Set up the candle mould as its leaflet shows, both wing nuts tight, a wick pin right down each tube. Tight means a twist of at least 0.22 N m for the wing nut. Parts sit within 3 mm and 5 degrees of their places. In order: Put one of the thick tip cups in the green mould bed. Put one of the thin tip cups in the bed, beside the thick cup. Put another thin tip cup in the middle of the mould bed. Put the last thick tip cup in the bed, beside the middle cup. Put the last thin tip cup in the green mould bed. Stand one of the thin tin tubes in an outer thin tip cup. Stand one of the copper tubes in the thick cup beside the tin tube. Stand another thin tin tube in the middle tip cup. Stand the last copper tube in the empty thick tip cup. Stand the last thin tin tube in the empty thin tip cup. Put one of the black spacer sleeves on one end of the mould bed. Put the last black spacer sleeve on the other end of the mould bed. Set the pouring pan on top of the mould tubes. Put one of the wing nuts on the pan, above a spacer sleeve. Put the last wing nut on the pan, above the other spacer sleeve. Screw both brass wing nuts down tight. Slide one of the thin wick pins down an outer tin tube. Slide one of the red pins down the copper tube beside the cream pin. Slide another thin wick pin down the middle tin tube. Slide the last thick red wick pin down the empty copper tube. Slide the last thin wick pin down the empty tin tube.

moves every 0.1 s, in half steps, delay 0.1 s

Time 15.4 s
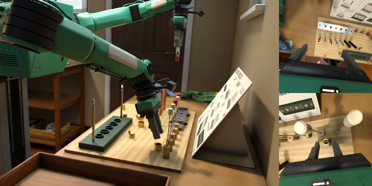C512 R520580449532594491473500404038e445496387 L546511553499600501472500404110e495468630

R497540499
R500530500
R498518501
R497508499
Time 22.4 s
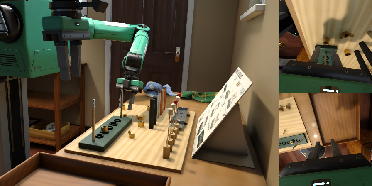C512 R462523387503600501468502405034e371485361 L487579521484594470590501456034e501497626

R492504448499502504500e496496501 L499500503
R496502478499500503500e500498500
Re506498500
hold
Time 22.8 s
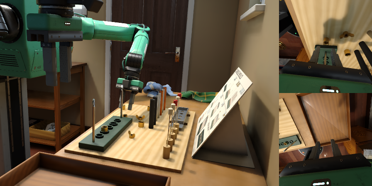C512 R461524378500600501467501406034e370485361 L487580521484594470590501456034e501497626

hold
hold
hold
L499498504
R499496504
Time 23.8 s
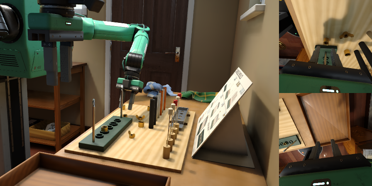C512 R461524378500600500467500406034e370485361 L487580522484594470590501456034e501498626

L499538504
R499498503 L499528503e502512495
L499518503e502506495
L498510501e503500497
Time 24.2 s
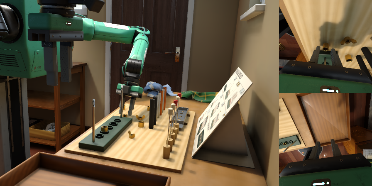C512 R461524378500600500467500406034e370485361 L487587522485594470590501456034e501501625

Le501504497
hold
hold
L499500503500500500466
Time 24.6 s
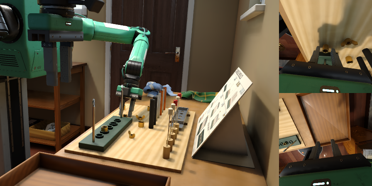C512 R461524378500600500467500406034e370485361 L487588522485594470590500456034e502501625

hold
hold
hold
hold
hold
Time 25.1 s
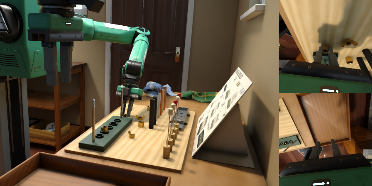C512 R461524378500600500467500406034e370485361 L487588522485594470590501456019e502501625

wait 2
L499464503
L499428503
Re506498500 L498396501e495444515
L496380501e493434515
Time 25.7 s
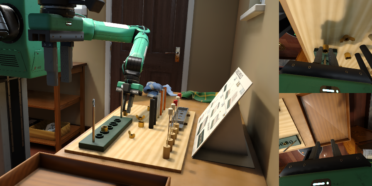C512 R461524378500600500467500406034e370485361 L487579522485594470590500456019e501495627

L496370499e491436516
L496374495499502503500e491440505
L491388476498504501500
L482408451500508500500
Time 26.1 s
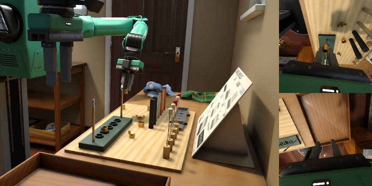C512 R461524378500600500467500406034e370485361 L487552521484594469589500455019e499481628

L474446420500514500500
L469482394500516500500
L466516387500516500500e544502367
L466538387498518501500e536516362
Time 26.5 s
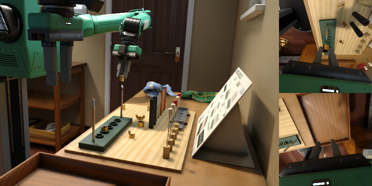C512 R461524378500600500467500406034e370485361 L482543502482594472585501447019e508478605

L465554391498518501500e526528372
L467562397498516501500
L469570401497516499500
L472574404497514499500
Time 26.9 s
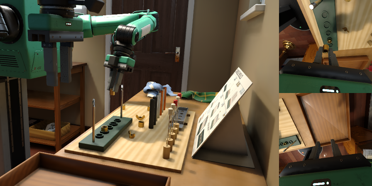C512 R461524378500600500467500406034e370486361 L475555479477594475577501436019e512485578

L474584409497514499500
L476588421499512498500
L482576445499508498500
L490560467497504499500e488536455
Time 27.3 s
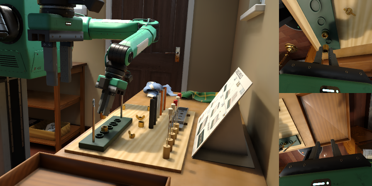C512 R461524378500600500467500406034e370486361 L469572460475594477570501429019e510497558

L498534488e494524483
L499512498e497510492
L499502504500500500500
hold
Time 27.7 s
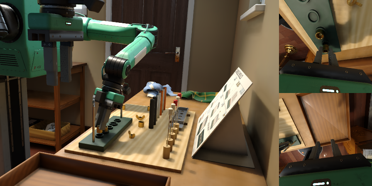C512 R461524378500600500467500406034e370485361 L468579457475594476569500428019e509500555

hold
L499502503
L499508503
L501510502
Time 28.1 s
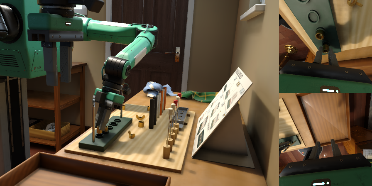C512 R461524378500600500467500406034e370485361 L468579457475594477569501428019e509500555

L501508504
L499506504
L498504505
L497504503
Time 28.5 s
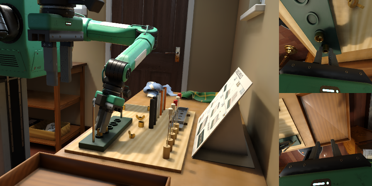C512 R461524378500600500467500406034e370485361 L469581457475594477569500428019e509501556

L496506501
L498504501
L500502500
L500502500
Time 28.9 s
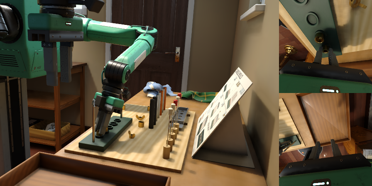C512 R461524378500600500467500406034e370485361 L468583457475594477569501428019e509502555

L499502503
hold
hold
L499502503500500500511
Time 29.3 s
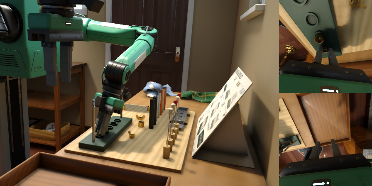C512 R461524378500600500467500406034e370485361 L468583457475594477569501428019e509502555

hold
hold
hold
L499482503
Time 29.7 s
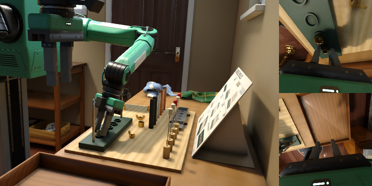C512 R461524378500600500467500406034e370485361 L468583457475594477569501428030e509502555

L499454503
L495436521501506497500
L490434555502514495500
L487442588504524494504
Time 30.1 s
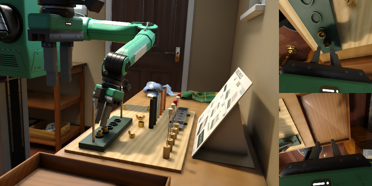C512 R461524378500600500467500406034e370485361 L468572462476595479566500425030e510495560

L485456614508530493500
L488472626507534491500e508458576
L493482630507536489500
L498488632507538489500
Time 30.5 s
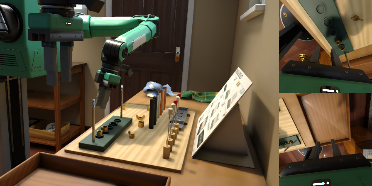C512 R461524378500600500467500406034e370485361 L466565487478597488546499411034e512486577

L503496633507538489500
L510498630505538490500
L516504628505536490500e483482602
L521508630504536488500e475480609
